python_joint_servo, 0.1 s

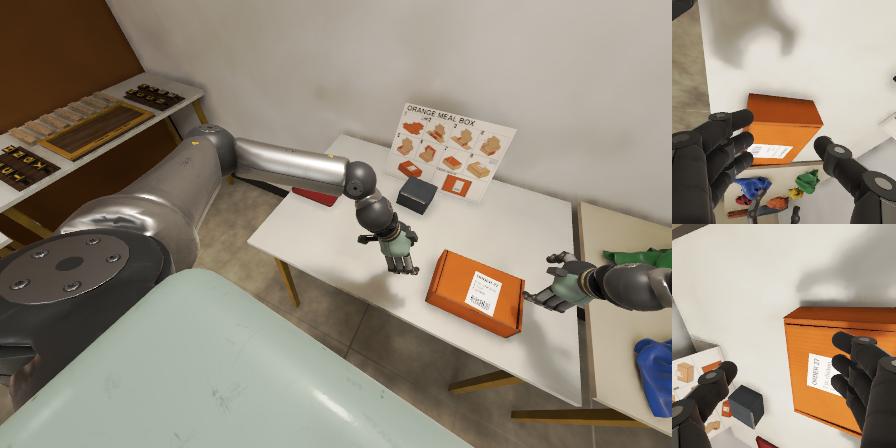R joints 94 52 -118 101 -40 -18 -50, 631 -271 190, 47 11 -87, -88 -3 -48, 90, tips 0 -55 145, 23 53 147, 0 53 147, -23 54 147. L joints 70 43 -90 113 -50 -25 -18, 520 52 184, 32 -40 -86, 93 30 21, 57, tips 0 38 145, 23 -37 146, 0 -37 147, -23 -37 147. Torso joints 848. Base. Head 32 53. Camera 119 38 786, 51 32 -80, 52 -85 0
right.servo_j([1.646, 0.908, -2.063, 1.766, -0.705, -0.317, -0.866])
right.gripper.move(0.090)
right.move_thumb(0.000, -0.055, 0.145)
right.move_index(0.023, 0.053, 0.147)
right.move_middle(0.000, 0.053, 0.147)
right.move_ring(-0.023, 0.054, 0.147)
left.servo_j([1.223, 0.745, -1.568, 1.976, -0.878, -0.439, -0.323])
left.gripper.move(0.057)
left.move_thumb(0.000, 0.038, 0.145)
left.move_index(0.023, -0.037, 0.146)
left.move_middle(0.000, -0.037, 0.147)
left.move_ring(-0.023, -0.037, 0.147)
torso.move(0.848)
base.move(0.000, 0.000, 0.000)
head.move(0.551, 0.919)

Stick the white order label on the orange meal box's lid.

right.servo_j([1.675, 1.013, -2.061, 1.705, -0.729, -0.135, -0.990])
right.move_thumb(0.000, -0.054, 0.145)
left.servo_j([1.222, 0.744, -1.568, 1.974, -0.877, -0.440, -0.324])
left.gripper.move(0.059)
left.move_thumb(0.000, 0.040, 0.145)
